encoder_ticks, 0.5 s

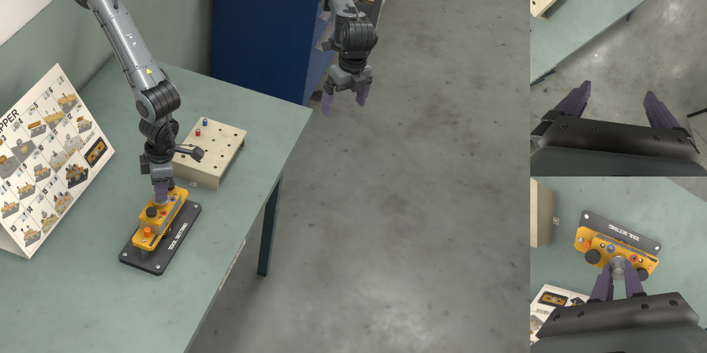R joints 68 55 -106 71 -54 -1 -147, 469 -460 162, 0 0 -100, 96 -27 0, 23. L joints 20 -8 -27 90 6 -111 22, 490 29 293, 0 0 -100, 0 100 0, 94. Torso joints 711. Base. Camera 1588 -898 1461, -58 38 -72, 47 88 8
2827,2671,844,2856,1430,2031,380,23,2275,1959,1744,3072,2118,781,2298,94,711,0,0,2048

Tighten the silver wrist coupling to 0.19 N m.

2796,2677,897,2850,1412,2013,588,0,2275,1959,1744,3072,2118,781,2298,94,711,0,0,2048
